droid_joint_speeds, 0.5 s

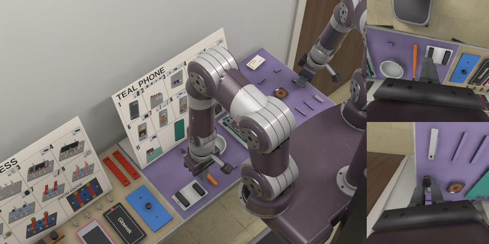R joints 32 13 87 61 50 13 -96, 376 -338 26, 24 6 -97, -28 96 -1, 19. L joints 3 9 55 114 -7 1 4, 286 200 93, 1 0 -100, 1 100 0, 0. Torso joints 791. Base. Camera -296 679 1401, 48 -35 -81, -63 -77 -4

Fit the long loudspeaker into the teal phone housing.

[-0.01, 0.13, -0.06, -0.03, 0.12, -0.02, -0.12, 0.80, 0.00, 0.00, 0.00, 0.00, 0.00, 0.00, 0.00, 1.00, -0.001, 0.000, 0.000, 0.000]
